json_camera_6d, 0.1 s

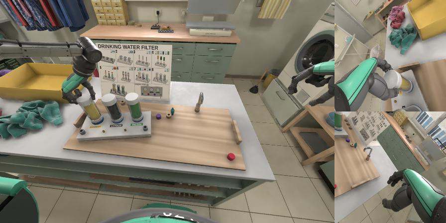R 429 -50 402, 0 66 75, -39 -69 61, 44, tips 15 17 124, 24 76 125, 7 76 126, -10 40 66, -21 39 60. L -352 -54 541, 0 67 74, 96 -20 18, 50, tips 16 -14 125, 24 -79 125, 6 -80 126, -10 -41 58, -21 -41 52. Base. Head 7 45. Camera 1395, -1 -68 -73
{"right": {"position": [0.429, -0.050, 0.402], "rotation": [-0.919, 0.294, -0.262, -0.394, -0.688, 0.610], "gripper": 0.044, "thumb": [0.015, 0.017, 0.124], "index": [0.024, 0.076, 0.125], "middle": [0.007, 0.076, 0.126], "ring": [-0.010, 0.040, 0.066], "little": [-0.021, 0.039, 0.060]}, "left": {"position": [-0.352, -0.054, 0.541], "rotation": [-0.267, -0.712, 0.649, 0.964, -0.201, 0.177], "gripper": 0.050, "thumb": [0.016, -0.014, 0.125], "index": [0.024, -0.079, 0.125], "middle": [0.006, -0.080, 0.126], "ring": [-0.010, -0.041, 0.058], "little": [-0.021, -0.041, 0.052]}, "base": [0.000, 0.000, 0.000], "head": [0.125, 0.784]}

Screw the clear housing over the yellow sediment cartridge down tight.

{"right": {"position": [0.429, -0.050, 0.402], "rotation": [-0.919, 0.295, -0.261, -0.394, -0.687, 0.610], "gripper": 0.045, "thumb": [0.015, 0.016, 0.124], "index": [0.024, 0.076, 0.125], "middle": [0.006, 0.076, 0.126], "ring": [-0.010, 0.040, 0.066], "little": [-0.022, 0.039, 0.060]}, "left": {"position": [-0.352, -0.054, 0.542], "rotation": [-0.121, -0.734, 0.668, 0.993, -0.093, 0.077], "gripper": 0.037, "thumb": [0.015, -0.017, 0.125], "index": [0.024, -0.078, 0.125], "middle": [0.006, -0.079, 0.126], "ring": [-0.010, -0.041, 0.057], "little": [-0.021, -0.040, 0.053]}, "base": [0.000, 0.000, 0.000], "head": [0.125, 0.783]}
